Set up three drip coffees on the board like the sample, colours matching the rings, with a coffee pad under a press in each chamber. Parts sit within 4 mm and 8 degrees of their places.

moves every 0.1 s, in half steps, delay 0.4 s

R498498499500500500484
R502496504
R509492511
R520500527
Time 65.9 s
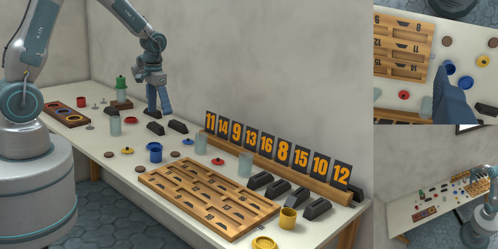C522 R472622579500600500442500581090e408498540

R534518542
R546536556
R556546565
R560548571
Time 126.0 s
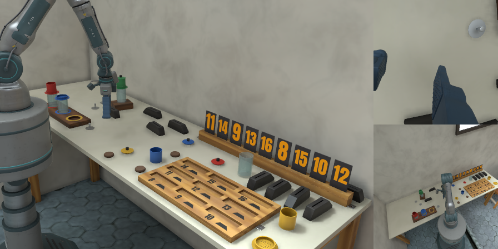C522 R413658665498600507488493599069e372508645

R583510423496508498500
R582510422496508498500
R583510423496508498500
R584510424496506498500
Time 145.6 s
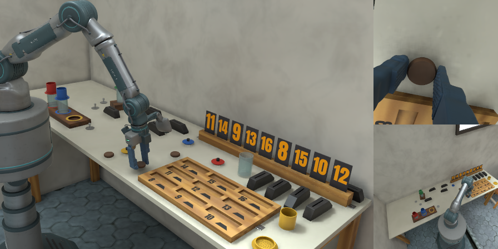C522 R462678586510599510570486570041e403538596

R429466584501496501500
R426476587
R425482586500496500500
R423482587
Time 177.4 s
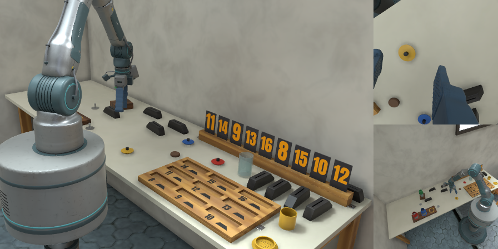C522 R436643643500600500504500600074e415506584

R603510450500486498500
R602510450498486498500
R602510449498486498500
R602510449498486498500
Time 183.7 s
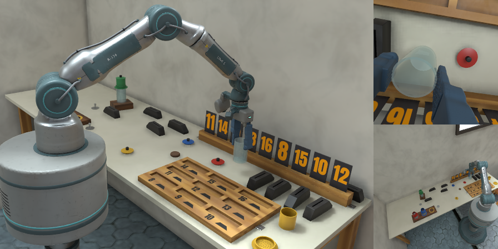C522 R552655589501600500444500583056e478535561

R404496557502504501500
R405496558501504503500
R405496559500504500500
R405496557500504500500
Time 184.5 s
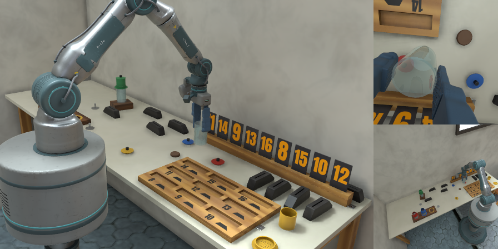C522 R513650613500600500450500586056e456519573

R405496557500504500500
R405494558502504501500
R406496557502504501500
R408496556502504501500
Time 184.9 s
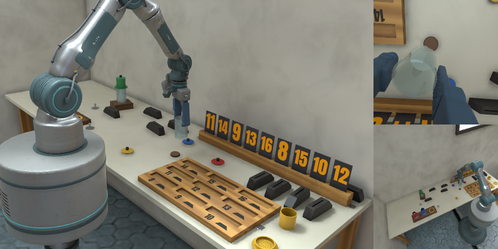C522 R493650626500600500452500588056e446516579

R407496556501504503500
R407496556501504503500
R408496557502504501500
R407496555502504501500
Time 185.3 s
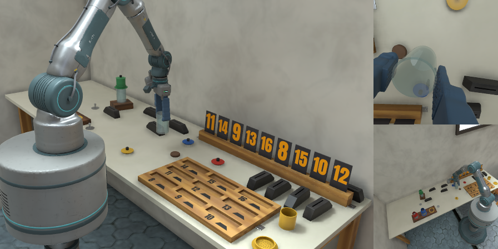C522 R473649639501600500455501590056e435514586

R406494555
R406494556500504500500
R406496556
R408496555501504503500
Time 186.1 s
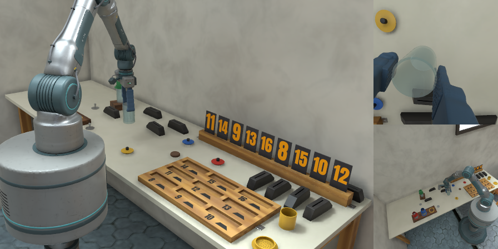C522 R433649664501600499461501592056e415517598

R407494556502504501500
R407494556502504501500
R407496555501504503500
R407496555501504503500
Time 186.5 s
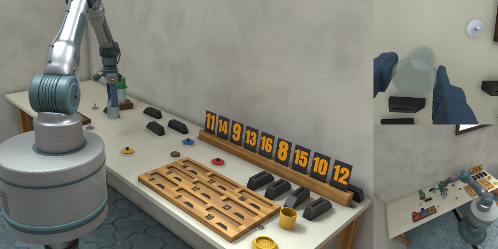C522 R413649676500600500464501593056e405522605

R408496556502504501500
R406496556502504501500
R407500555502504501500
R408512554502504501500
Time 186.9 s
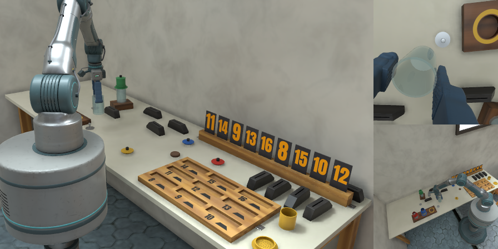C522 R393648689500600500467501594056e395529611

R414524550502504501500
R434540538
R459550523502504501500
R480544511
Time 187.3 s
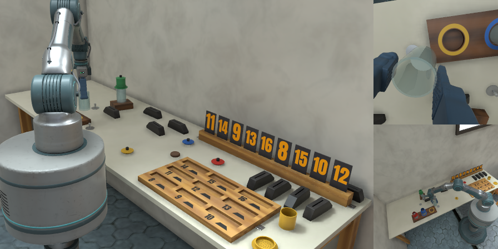C522 R373648702500600500470500595056e385540618

R495530503501502502500
R501514498
R502502494500502500500
hold
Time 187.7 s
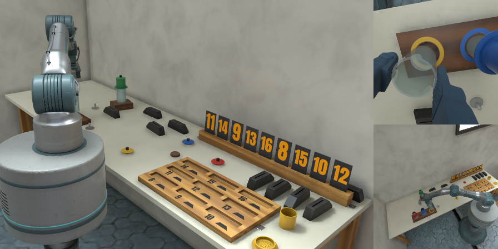C522 R359657711501600500473500596056e377556624

hold
hold
hold
R501496496
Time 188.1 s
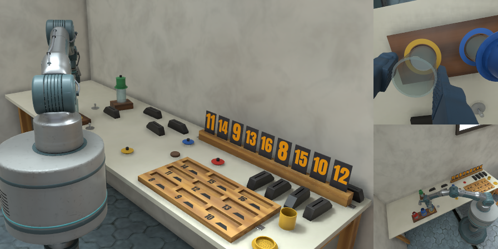C522 R358662711500600500474500597056e377559625

R504496495
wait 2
R499496496
hold
R499498496
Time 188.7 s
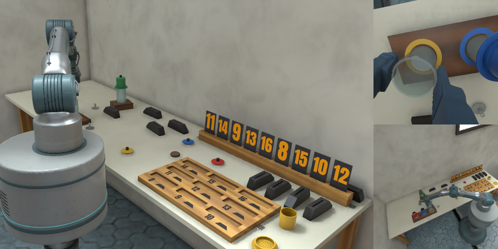C522 R358662711500600500474500597056e377559625

R501504496
R502512499
R502516499
R501516498
R499512496
R499510496
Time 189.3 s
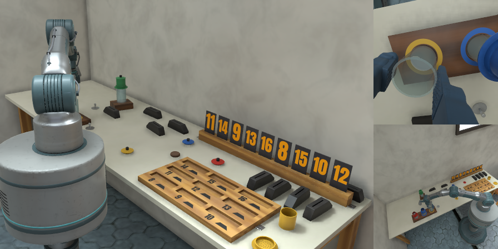C522 R358662711500600500474500597056e377559625

R499506496
R499502498
hold
hold
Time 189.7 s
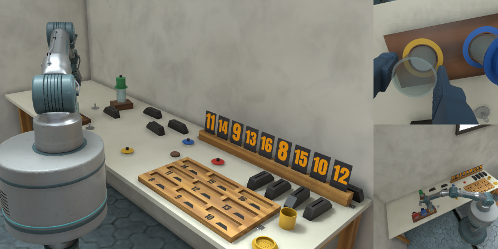C522 R359666711500600500474500597056e377561626

R501498496500500500514
hold
hold
hold
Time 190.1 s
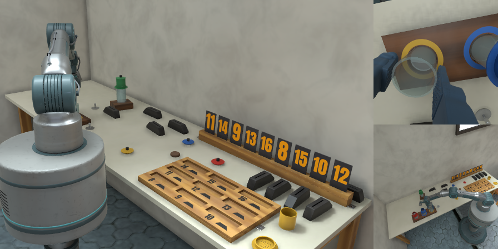C522 R358668711500600500474500597056e377562626

hold
hold
R498482501500500500504
R496466505
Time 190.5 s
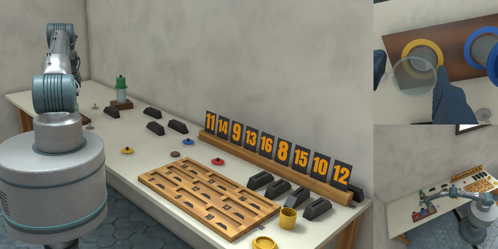C522 R358668711500600500474500597070e377562626

R497448503
R504440495
R520436474
R540446451
R559466429502500501500
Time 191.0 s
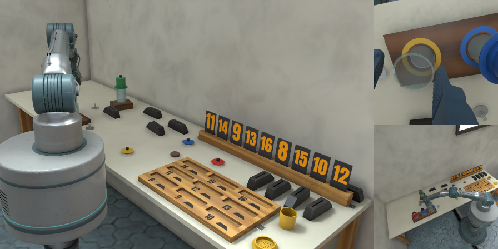C522 R358664712500600500474500597074e377562626

R568486417
R571498414
R571502413500500500500
R573502414
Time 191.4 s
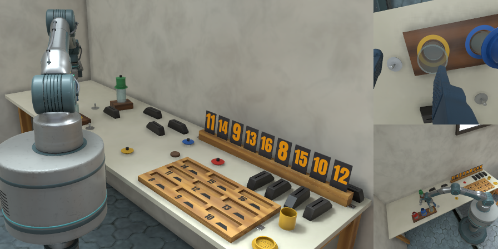C522 R364652706500600500474499597074e380549622

R573500414
R573500414501500498500
R573502414
R571502413500500500500
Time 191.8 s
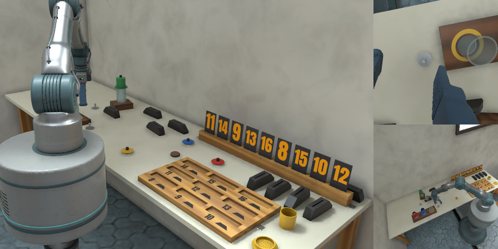C522 R379653688499600502474498597074e388531612

R571502413
R572502414500500500500
R572502414
R572502414
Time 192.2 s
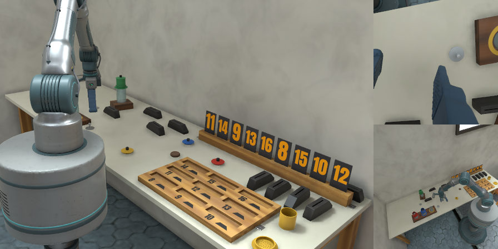C522 R395653670499600503474497597074e396520603

R572502413501500498500
R572502413
R572502413
R572502415500500500500
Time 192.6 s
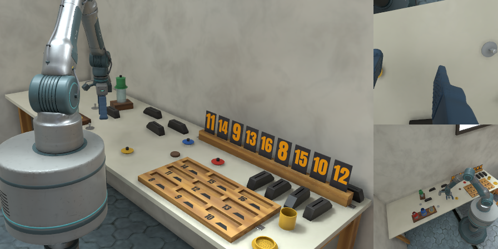C522 R410654651498600504474496597074e404513595

R572502415
R572502413
R572502413501500498500
R572502413
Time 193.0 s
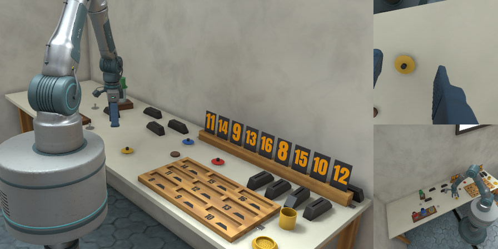C522 R426655633498600505474495596074e413508587

R572502413
R574502414
R574502414501500498500
R574504414
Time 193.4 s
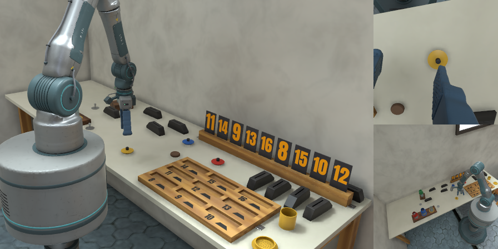C522 R441656615498600506474494596074e422505579

R574504414
R572504413500500500500
R572504413
R574504414
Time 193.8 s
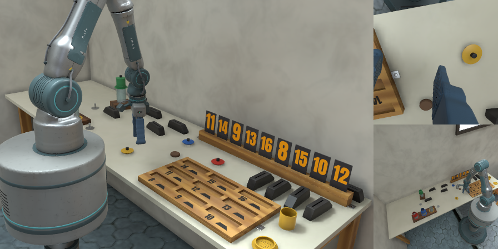C522 R456657597498600507474493596074e432504569

R574504414
R574504414
R574504414500500500500
R573502415
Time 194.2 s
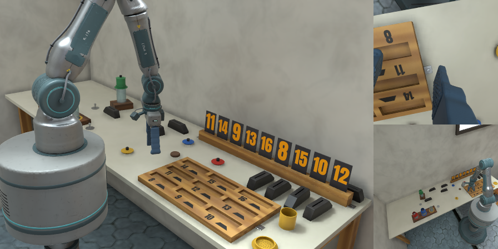C522 R472658579497600508474491596074e443504559

R573502415
R573504415
R573504415500500498500
R575502416
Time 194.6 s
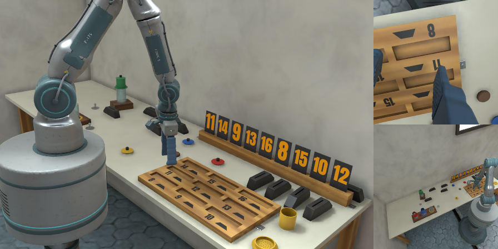C522 R487659561497600509474490596074e452507547

R575502416
R572502417
R572502417500502500500
R572502417
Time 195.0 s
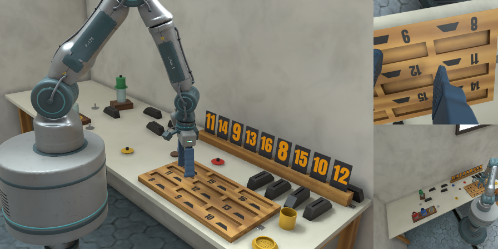C522 R503660543497599510474489596074e460510536

R572502417
R570502416
R570502416
R570502416500500500500
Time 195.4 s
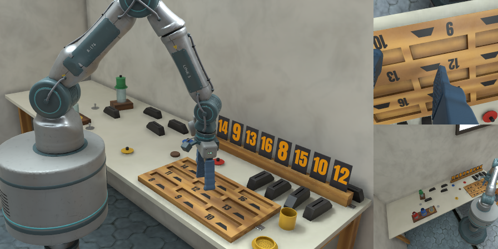C522 R518661525497599511474488596074e467516525

R571502418
R571504418500500498500
R569506418500500498500
R567516417
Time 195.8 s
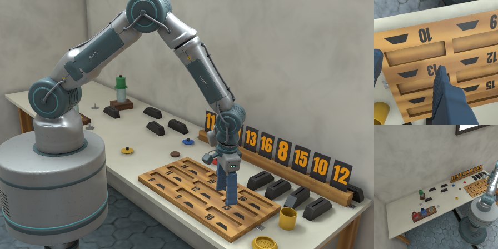C522 R534662507496599511474488596074e473525515

R563528425
R548544444500500498500
R531552464
R512546482500500498500
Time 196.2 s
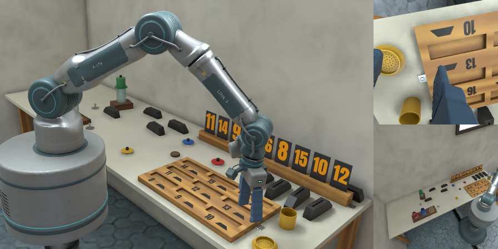C522 R549663489496599513474487596074e480537505

R503532495
R500516500
hold
hold
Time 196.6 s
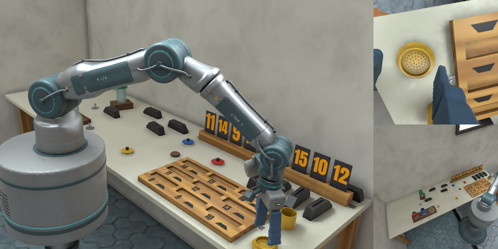C522 R559673478496599514474486596074e487554498

R496496501
hold
R497504505
R498512510
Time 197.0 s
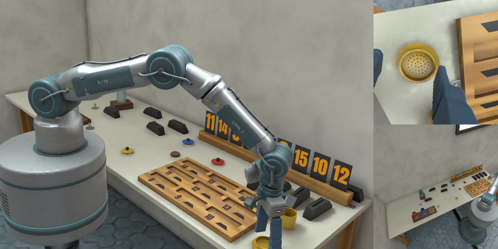C522 R559677477496599514474486596074e488558497

R498518508
R497518503
R498514501500500500500
R498508500
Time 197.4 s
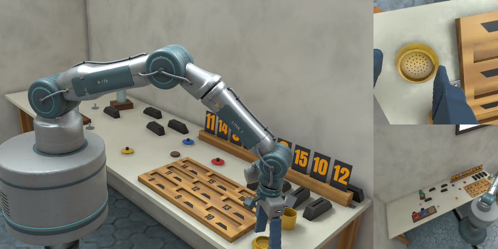C522 R559678478497599514474486596074e488558497

R498502500
hold
hold
hold
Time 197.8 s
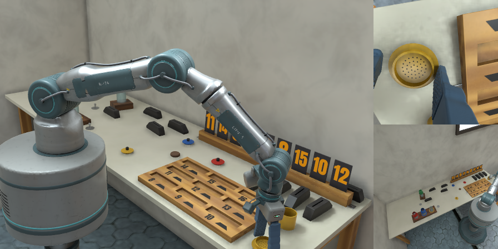C522 R559682479496599514474486596074e489561497

hold
R495496503
R493496504
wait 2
R498496501500500500482
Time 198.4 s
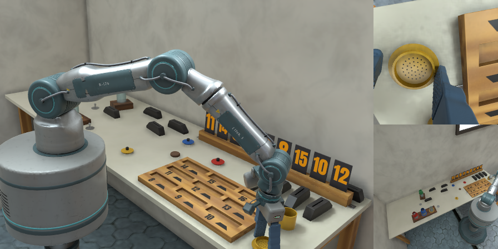C522 R559682479496599513474486596074e490561497

hold
hold
hold
hold
hold
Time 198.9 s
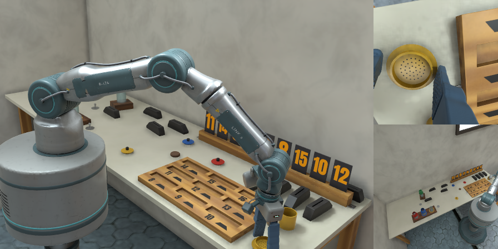C522 R559682479496599513474486596074e489561497

R498486500500500500497
R498472501
R495452505
R487438511
R470428530
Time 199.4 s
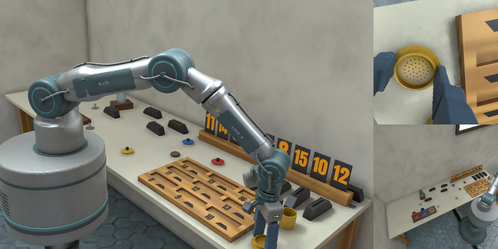C522 R559682479496599513474486596058e490561498

R453428551
R438442570
R430460578
R425476583
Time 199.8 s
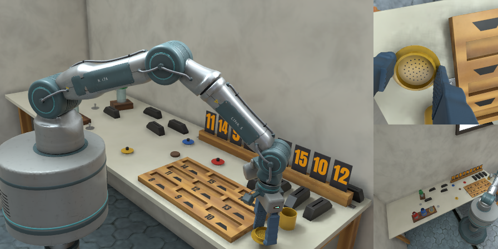C522 R558674480496599513474486596058e487554499

R424486585
R422492584
R423492584
R424492585
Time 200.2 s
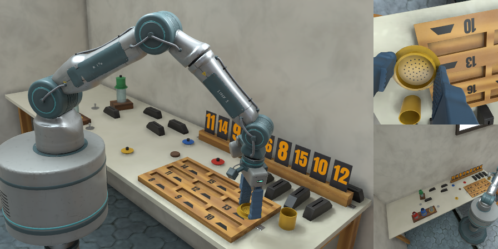C522 R546662494497599513474487596058e480535507

R424492585
R424494585
R424494585
R423494584
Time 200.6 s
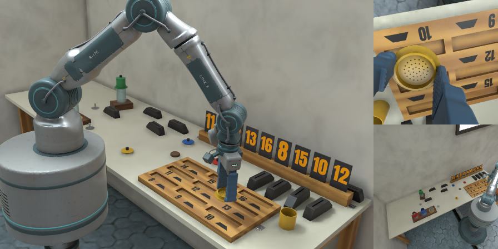C522 R530660512497599513474487596058e472523516

R422492584
R424492585
R424492585
R424494585
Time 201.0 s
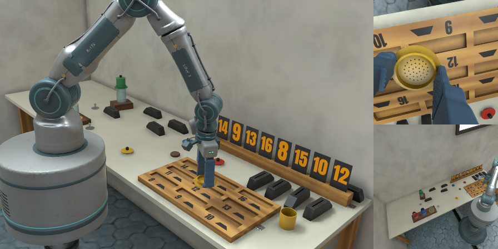C522 R517659528497599513474487596058e465515526

R424494585
R424494587
R424492587
R424492585
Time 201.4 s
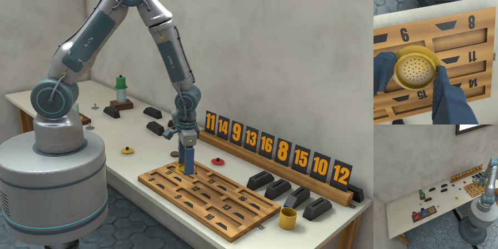C522 R501658546497599513474487596058e458509536

R426492585
R426494587
R426494587
R424492587
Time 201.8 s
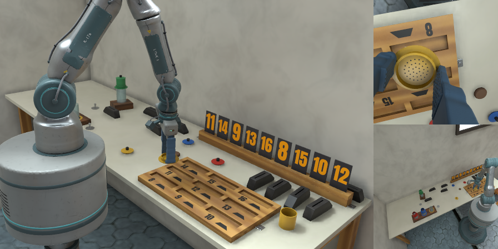C522 R483658566497599512474487596058e450506547

R426492587
R426492587
R426492587
R426492587
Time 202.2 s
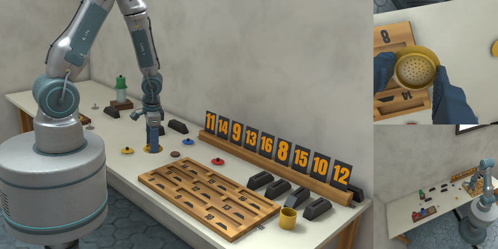C522 R467657584497599512474487596058e441504558

R426492587
R426490587
R426490587
R426492587
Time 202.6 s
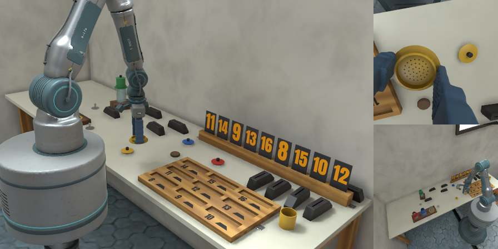C522 R451656602497599512474487596058e431503569

R426492587
R425490589
R424492587
R424492587
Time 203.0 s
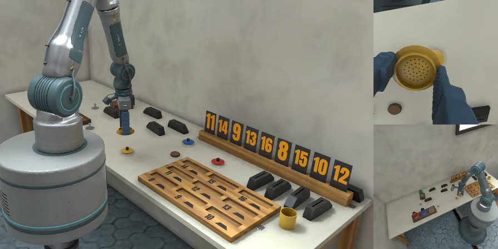C522 R436655620497599512474488596058e421504578

R426492585
R426492585
R426492587
R426492587
